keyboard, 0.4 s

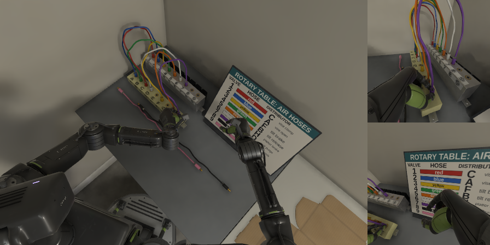R 181 860 383, -54 74 40, 70 14 70, 13, tips 15 28 124, 15 66 125, 6 44 74, -10 41 66, -22 39 60. L -17 967 486, 45 76 48, 68 6 -73, 0, tips 16 -36 123, 16 -57 126, 7 -45 63, -11 -43 55, -23 -42 51. Base. Camera 1034, 1 91 42, 100 -1 0

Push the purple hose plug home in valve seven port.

L> a1 r6 z4 thumb -4 39 19 index -8 -41 22
